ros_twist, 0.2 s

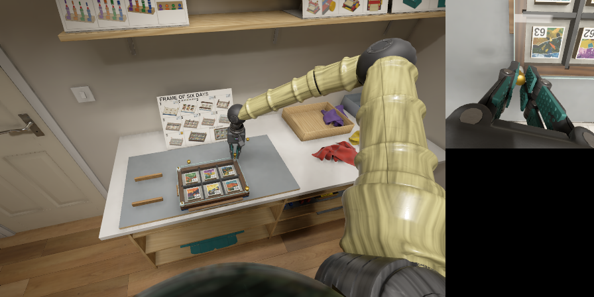R 729 -370 952, 0 0 -100, 44 90 0, 14. Base. Head -24 44. Camera 125 -35 1652, 66 -29 -70, -41 -91 0

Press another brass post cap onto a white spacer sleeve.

twist: {linear: {x: 0.000, y: 0.000, z: 0.000}, angular: {x: 0.00, y: 0.00, z: 0.00}}
gripper: {position: 0.000}
cmd_vel: {linear: {x: 0.000, y: 0.000}, angular: {z: 0.00}}
head: {pan: 0.00, tilt: 0.00}
